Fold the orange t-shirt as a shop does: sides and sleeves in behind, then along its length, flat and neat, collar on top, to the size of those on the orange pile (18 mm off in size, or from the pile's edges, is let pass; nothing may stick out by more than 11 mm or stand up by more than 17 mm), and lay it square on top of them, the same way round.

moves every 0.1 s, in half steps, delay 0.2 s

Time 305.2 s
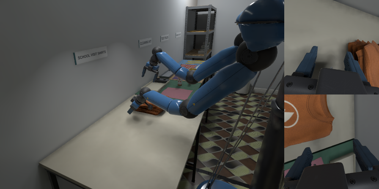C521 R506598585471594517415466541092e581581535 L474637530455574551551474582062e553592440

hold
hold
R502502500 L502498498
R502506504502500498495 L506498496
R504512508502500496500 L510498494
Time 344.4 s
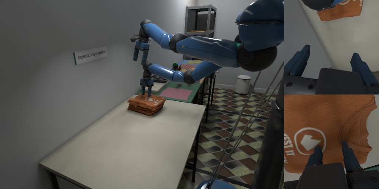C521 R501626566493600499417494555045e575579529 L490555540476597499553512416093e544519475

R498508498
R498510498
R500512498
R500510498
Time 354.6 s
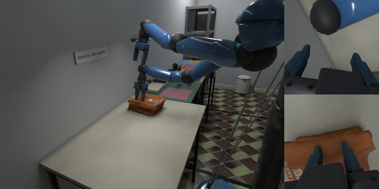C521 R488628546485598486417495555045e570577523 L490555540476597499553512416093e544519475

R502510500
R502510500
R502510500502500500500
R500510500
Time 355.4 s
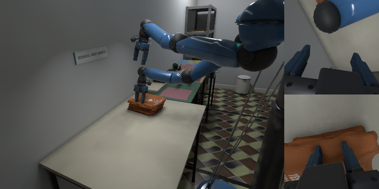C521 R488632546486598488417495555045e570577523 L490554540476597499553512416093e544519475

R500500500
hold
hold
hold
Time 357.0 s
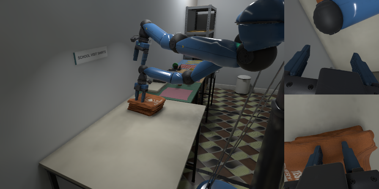C521 R488627545483598487417493555045e571579522 L490555540476597499553512416093e544519475

R502482476498500504500
R504486470498500504500
R506490466500500504500
R508496462500498504500
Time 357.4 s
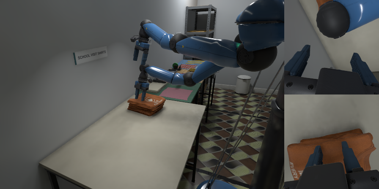C521 R489624542481597486417492556045e573581521 L490555540476597499553512416093e544519475

R508500460
R510504458
R512506460502500500500
R514512464
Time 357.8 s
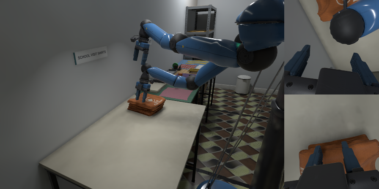C521 R490623533478597486417489555045e576585517 L490555540476597499553512416093e544519475

R514514468502500498500
R514516474502500496500
R512518478502502494500
R508520486504502494500
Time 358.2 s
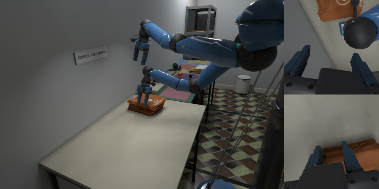C521 R493626526479597488417489555045e579590512 L490555540476597499553512416093e544519475

R506522492504500494500
R506522496502500494500
R504520498502500494500
R504518500502500494500
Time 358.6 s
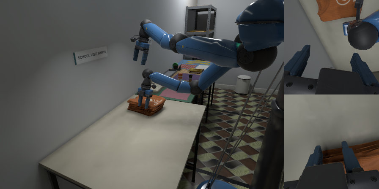C521 R495631523484598490417492555045e580591510 L490555540476597499553512416093e544519475

R502514502502500496500
R500508502
R500504500500500498500
hold
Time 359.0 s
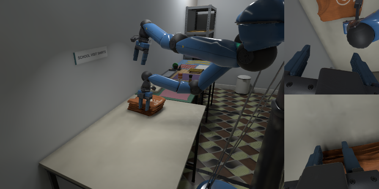C521 R495634523487599491417494555045e579591509 L490555540476597499553512416093e544519475

R502500502
R504500504
R504500506
R504498506
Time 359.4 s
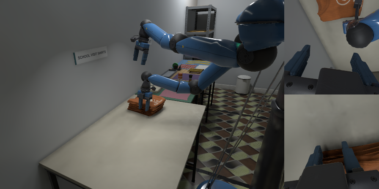C521 R496635524488599491417495555045e579590510 L490555540476597499553512416093e544519475

R506498508
R508500508
R508500508
R508500510
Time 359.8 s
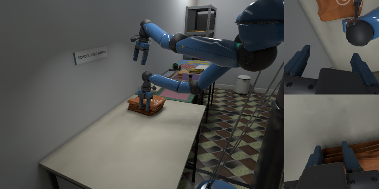C521 R497635525488599491417495555045e580591510 L490555540476597499553512416093e544519475

R508500510
R508500510
R506498510
R506498510
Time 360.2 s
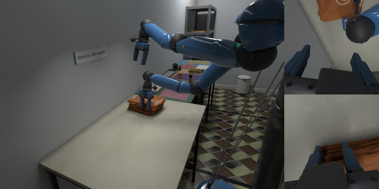C521 R498635528488599491417495555045e581592511 L490555540476597499553512416093e544519475

R506500508
R506500506
R504500506
R502500506
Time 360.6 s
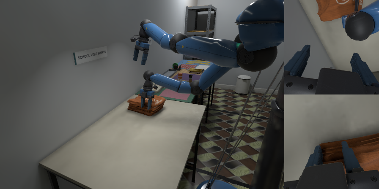C521 R500635529488599491417495555045e582592512 L490555540476597499553512416093e544519475

R502500504
hold
hold
hold
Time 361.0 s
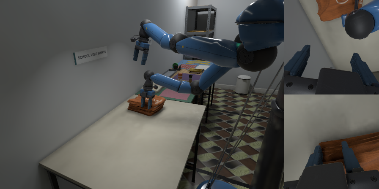C521 R500635530488599491417495555045e582592512 L490555540476597499553512416093e544519475

R500498498
R498498496502500500497
R496500494
R494500494
R492500490
R492500486
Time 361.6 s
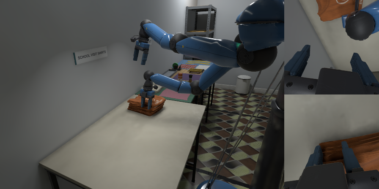C521 R500635530488599492417495555042e582592512 L490555540476597499553512416093e544519475

R492498484
R492496482498500500503
R494492480498504502500
R498488478496506504505
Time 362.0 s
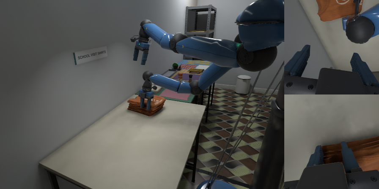C521 R497635526488599492417495555042e580591510 L490555540476597499553512416093e544519475

R504482478494510504500
R508478478494514504508
R514478480492516506500
R518478482492516508500
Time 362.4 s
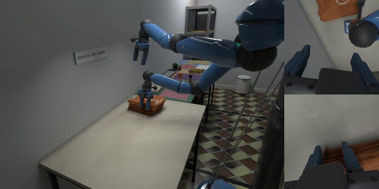C521 R497632522486598490420495559047e581592509 L490555540476597499553512416093e544519475

R520478484492518508500
R522478486490520508505
R526480488490522508500
R526484492492522508500
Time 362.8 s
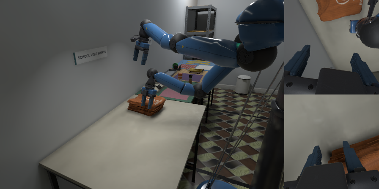C521 R501627518479597487428494569050e587596508 L490555540476597499553512416093e544519475

R528486494492522510500
R528486496490522512504
R530488498492522512500
R530490500492524512503
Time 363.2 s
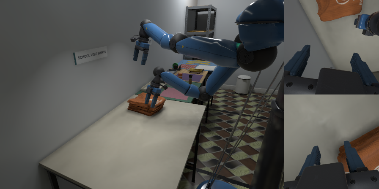C521 R506624516470594484442494581055e595601507 L490555540476597499553512416093e544519475

R530492502492524512500
R530492504492524512500
R530494508494524514500
R530496510494524514505
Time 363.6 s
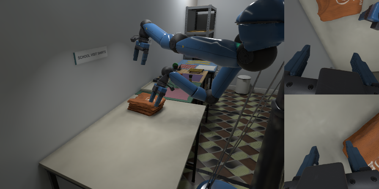C521 R514621517457589485460495591062e608607504 L490555540476597499553512416093e544519475

R528496510494526514500
R526496510496526516504
R526496514496526516500
R526498516496526516503
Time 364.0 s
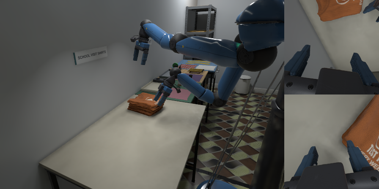C521 R519620519446584490476496597067e617610502 L490555540476597499553512416093e544519475

R524498516498524518500
R524498518500524518503
R522498520500526518500
R520500520500526518504
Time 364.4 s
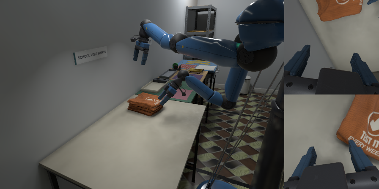C521 R525620522435576499496497600074e629612498 L490555540476597499553512416093e544519475

R520502522502526518500
R520500524502526518504
R520500524504526518500
R518500524504526518503
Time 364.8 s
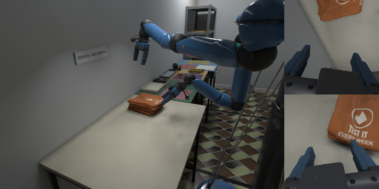C521 R530620527427567513516498599081e641613494 L490555540476597499553512416093e544519475

R518500524504526518500
R516500524506524518503
R514500520506522516500
R514502518506520514500
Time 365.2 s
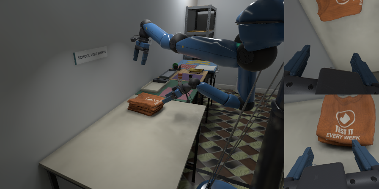C521 R534620532423556530535499594088e651612490 L490555540476597499553512416093e544519475

R512502518506516512500
R510500514506514510503
R506498510504512508500
R506500508502508506500
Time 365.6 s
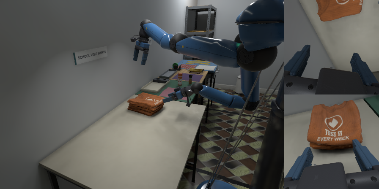C521 R537620536422546544549500587091e657610489 L490555540476597499553512416093e544519475

R504502506502506502500
R502500504502504502500
hold
R502500500
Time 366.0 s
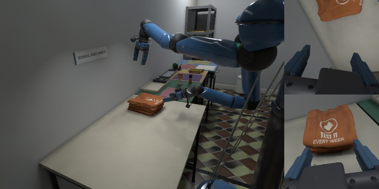C521 R538620538424541550555500583094e659610490 L490555540476597499553512416093e544519475

hold
hold
R500498502500500498500
R500498504500498498500
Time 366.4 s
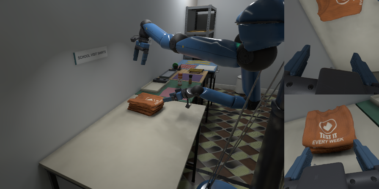C521 R538620539424540551555500583094e659610490 L490555540476597499553512416093e544519475

R500498506498496496500
R500496510496494494500
R500494514496494490500
R500494518496492488496
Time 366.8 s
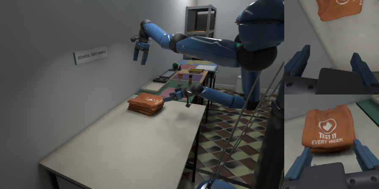C521 R538620540424543549554499584094e658610489 L490555540476597499553512416093e544519475

R500492520496488488500
R500492524496486486493
R500490528494486482500
R500490530494484480500
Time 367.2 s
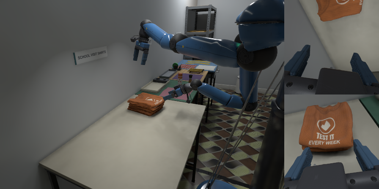C521 R538618545425552540546497589087e651612488 L490555540476597499553512416093e544519475

R498490532496482480497
R498492532496482478495
R498492532496482478500
R498492532496482478497
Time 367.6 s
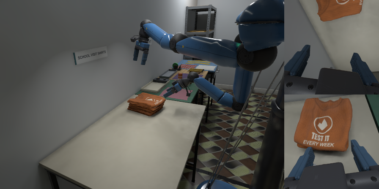C521 R537616551429565528533494594082e639613494 L490555540476597499553512416093e544519475

R496494532498480480500
R494494532498480480497
R494496532498480480500
R492498530500480480497
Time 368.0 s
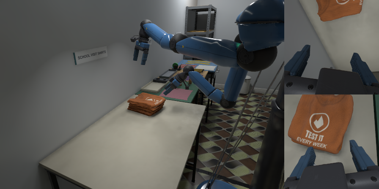C521 R537615558436574518519493598076e629612502 L490555540476597499553512416093e544519475

R492500530502478480500
R490498530502478482497
R488498530502478482500
R488500530502478482497
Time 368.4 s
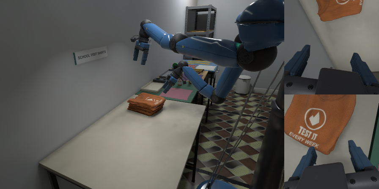C521 R535615565445583509501491600070e618609512 L490555540476597499553512416093e544519475

R488502530502476482500
R486504528504476482497
R484506528506476482500
R484506528506476482497
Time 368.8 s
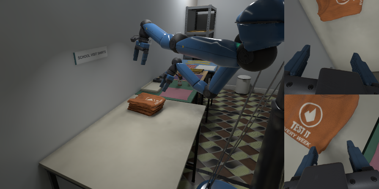C521 R532615571456590501482490598064e609604522 L490555540476597499553512416093e544519475

R482506530506476482500
R480506530508474482496
R480508530508474484500
R480508530510476484497
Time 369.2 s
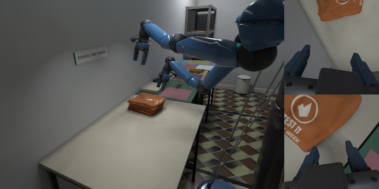C521 R527617579471596498460490591057e598596531 L490555540476597499553512416093e544519475

R478510530512474484500
R478510528512474484496
R478510526512476484500
R476512526512476486497
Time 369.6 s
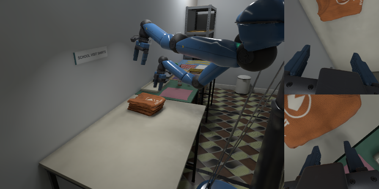C521 R523619584482598500444489582050e592590535 L490555540476597499553512416093e544519475

R476514526512476486500
R478516522512478488500
R480518516512480490500
R484520512512482490497
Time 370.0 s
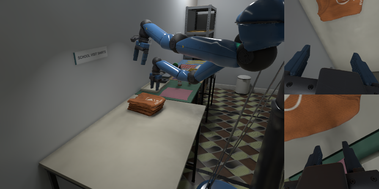C521 R518622590492599507428490569047e584583538 L490555540476597499553512416093e544519475

R486518506510486490500
R488518502506490492500
R490516500504492496500
R494516496504494496500
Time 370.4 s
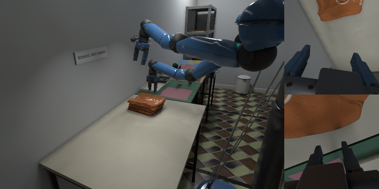C521 R514627592499599513420491559044e580578538 L490555540476597499553512416093e544519475

R496514496
R496510496502498498500
R498506498
R500504498500500498500
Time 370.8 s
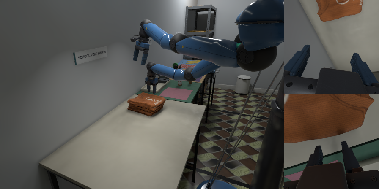C521 R513630592501599515417492556044e578577537 L490555540476597499553512416093e544519475

hold
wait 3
R500500498
R498502496
R498504496
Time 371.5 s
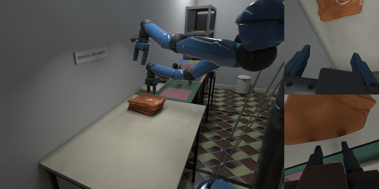C521 R513631591502599516417493555044e577576537 L490555540476597499553512416093e544519475

R496504494
R496506494
R496506492
R494504492
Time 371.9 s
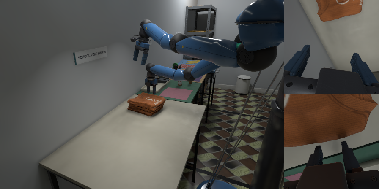C521 R512632590502599516417493555044e577576536 L490555540476597499553512416093e544519475

R494504490
R494504490
R494504490
R494502490
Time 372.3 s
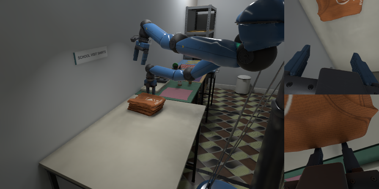C521 R511633589502599516417493555044e576576535 L490555540476597499553512416093e544519475

R494502490
R494502490
R496500492
R496502492
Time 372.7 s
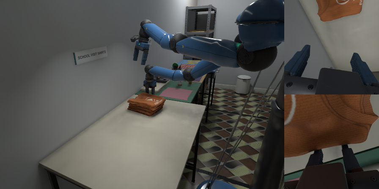C521 R509634587502599516417493555044e575576534 L490555540476597499553512416093e544519475

hold
R498500496
hold
hold
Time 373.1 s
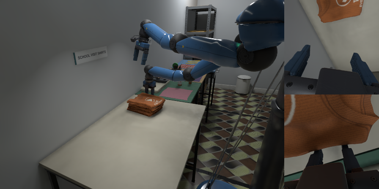C521 R509634585502599516417493555044e575576534 L490555540476597499553512416093e544519475

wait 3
R502502502
R504502504
R506502508
R508500512
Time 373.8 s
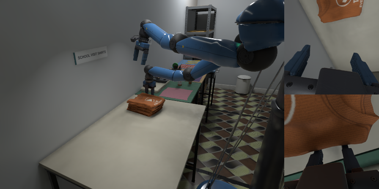C521 R509634586502599516417493555044e575576534 L490555540476597499553512416093e544519475

R510496516
R512494516
R512488516
R510484514
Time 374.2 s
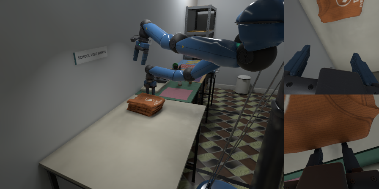C521 R511634588502599516417493555044e576576535 L490555540476597499553512416093e544519475

R508476510
R504472508
R502472502
R498474498
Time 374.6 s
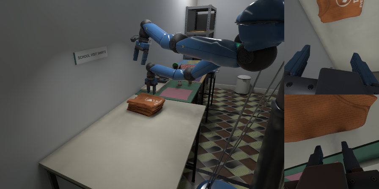C521 R512630591502599516417493555044e577576536 L490555540476597499553512416093e544519475

R496476494
R496478492498500502500
R496482490
R496488492
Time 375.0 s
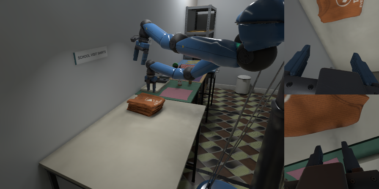C521 R512625591502599516417493555044e577576537 L490555540476597499553512416093e544519475

R496490494
R498494496
hold
R500498498
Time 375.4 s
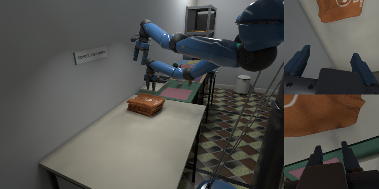C521 R511622589501599515417493555044e576576536 L490555540476597499553512416093e544519475

hold
hold
R500500496498500502500
R498498494
R496496488498500502500
